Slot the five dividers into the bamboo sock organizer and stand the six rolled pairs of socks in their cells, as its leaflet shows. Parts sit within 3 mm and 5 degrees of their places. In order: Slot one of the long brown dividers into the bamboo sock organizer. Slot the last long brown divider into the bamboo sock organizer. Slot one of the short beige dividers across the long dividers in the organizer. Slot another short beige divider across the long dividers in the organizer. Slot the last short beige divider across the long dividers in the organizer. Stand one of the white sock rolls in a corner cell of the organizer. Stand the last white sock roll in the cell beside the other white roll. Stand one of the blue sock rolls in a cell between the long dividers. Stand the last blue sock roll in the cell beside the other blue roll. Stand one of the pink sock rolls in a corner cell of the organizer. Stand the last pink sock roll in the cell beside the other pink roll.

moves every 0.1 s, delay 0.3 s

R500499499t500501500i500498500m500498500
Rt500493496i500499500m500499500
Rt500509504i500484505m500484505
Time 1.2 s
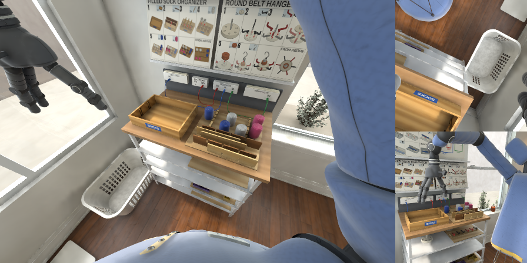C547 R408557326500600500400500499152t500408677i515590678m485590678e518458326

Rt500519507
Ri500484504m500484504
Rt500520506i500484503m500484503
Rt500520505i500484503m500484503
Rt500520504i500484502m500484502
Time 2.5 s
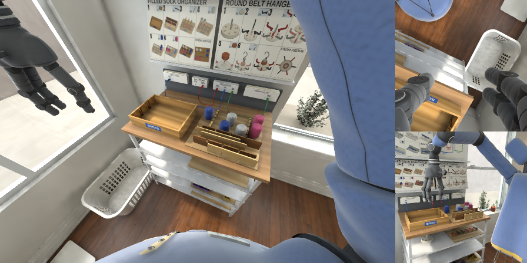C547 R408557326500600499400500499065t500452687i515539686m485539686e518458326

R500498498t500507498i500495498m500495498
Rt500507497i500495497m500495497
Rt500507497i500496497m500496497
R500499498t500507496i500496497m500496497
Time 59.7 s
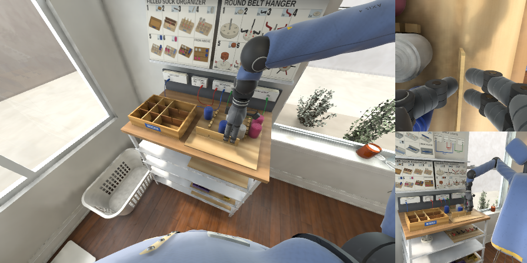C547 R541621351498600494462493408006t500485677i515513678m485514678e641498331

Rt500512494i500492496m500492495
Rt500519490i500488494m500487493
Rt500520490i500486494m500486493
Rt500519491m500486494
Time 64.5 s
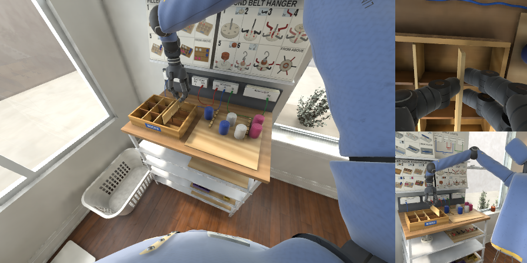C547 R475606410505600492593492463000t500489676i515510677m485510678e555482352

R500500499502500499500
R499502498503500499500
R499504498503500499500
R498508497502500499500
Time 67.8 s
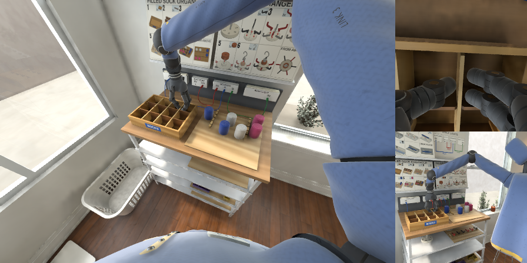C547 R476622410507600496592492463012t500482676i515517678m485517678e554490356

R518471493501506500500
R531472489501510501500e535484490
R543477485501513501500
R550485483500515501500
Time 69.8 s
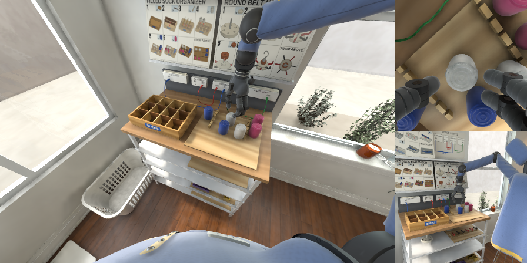C547 R547609388499600500539500408055t500461676i515539678m485538678e633485330

R499502499
R499507499
R499511499
R499512498
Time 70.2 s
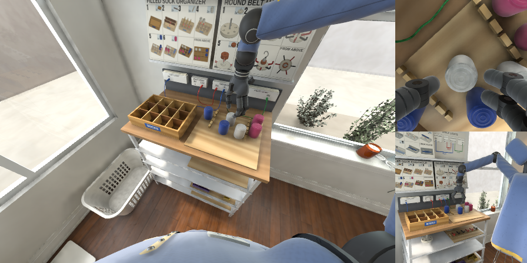C547 R547609388500600500539500408055t500461676i515539678m485538678e633485330

R499511498
R500508499
R499504499
R499500499
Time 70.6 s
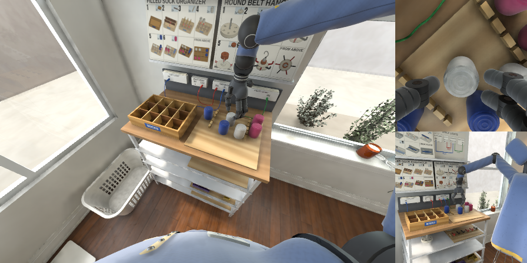C547 R547614387500600500540500408055t500461676i515539678m485538678e633488331

hold
hold
Rt500504500i500496500m500496500
Ri500495500m500495500
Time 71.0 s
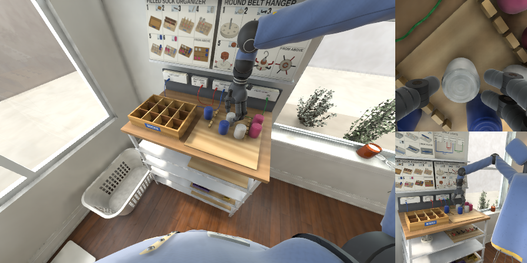C547 R547616387500600500540500408055t500461676i515539678m485538678e633489332

Rt500504500i500495500m500495500
Rt500504500i500495500m500495500
Rt500504500i500495500m500495500
Rt500499500i500495500m500499500
Rt500501500i500499500m500499500
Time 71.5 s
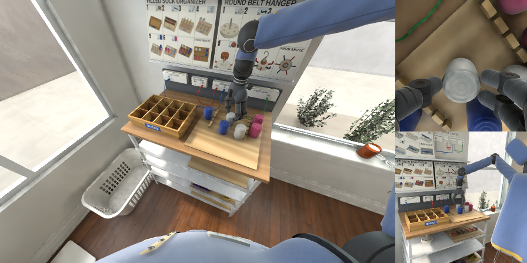C547 R547616387500600500540500408047t500465676i515534678m485534678e633489332

Rt500505499i500498499m500497499
Rt500506499m500496499
Rt500506499i500497499
R499498499m500496499
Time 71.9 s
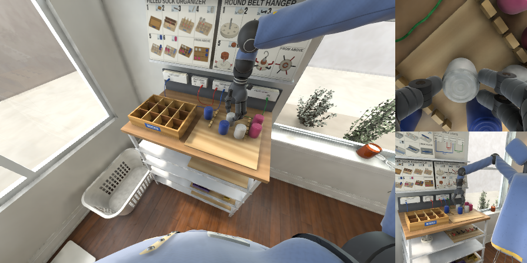C547 R547616387500600500540500408044t500465677i515531678m485532678e633489332

R499493499
R499485499i500496499
R497473499m500496499e499487493
R494464500e496482491
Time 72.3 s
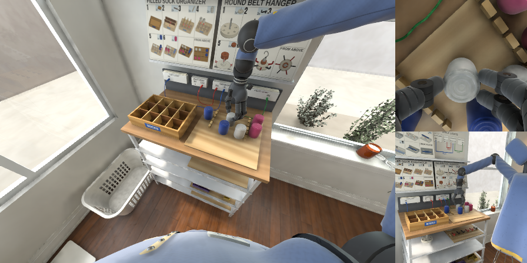C547 R547616387500600500540500408042t500467676i515531678m485531678e633489332

R486460504e488481495
R477462508e480483502
R464472513e469487512
R455484516e461492520
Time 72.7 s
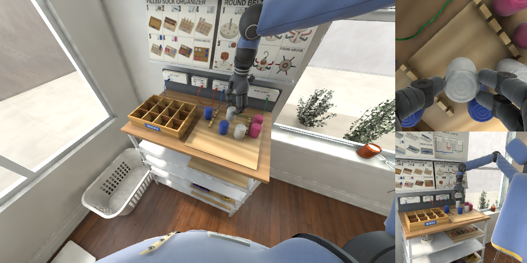C547 R546604388500600500540501408041t500467676i515531678m485531678e632484329

R450493518499500500500e456497524
R449497518e455501524
R449499518e454503523
R449498518
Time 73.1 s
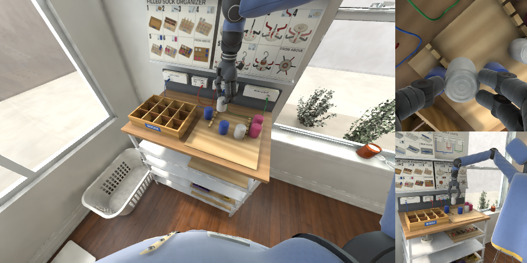C547 R530594394500600500540500408041t500467676i515531678m485531678e619477333

R449498517
R448499518
R448499518500500500500
R449498518e448506513
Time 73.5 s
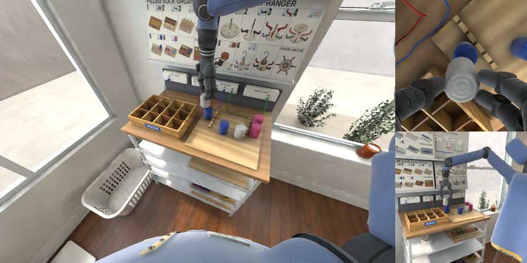C547 R508594402500600499540499408041t500467676i515531678m485530678e598477342

R450499518e448506511
R449499517
R448498518
R448498518
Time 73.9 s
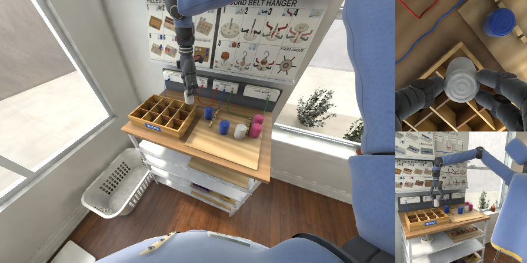C547 R486594410501600498540498408041t500467676i515531678m485530678e576479349

R449499518
R450500518501500500500
R449500518
R450502518
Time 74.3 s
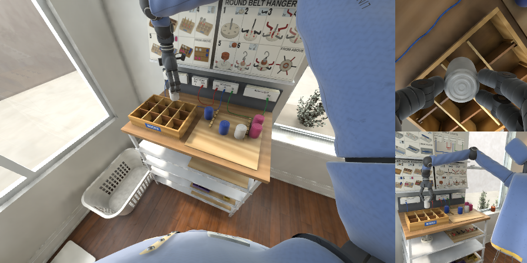C547 R464594419501600498540498408040t500467676i515531678m485530678e552483352

R455504516501500500500
R463505513
R475506508
R487506504
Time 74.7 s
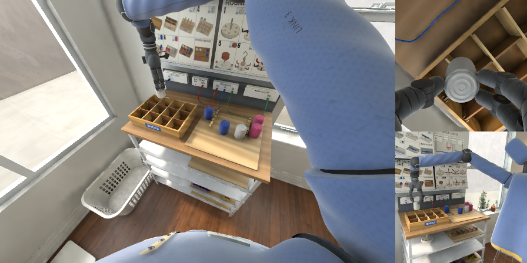C547 R442595427501600497540497408040t500467676i515531678m485530678e525490351

R496503501
hold
hold
hold
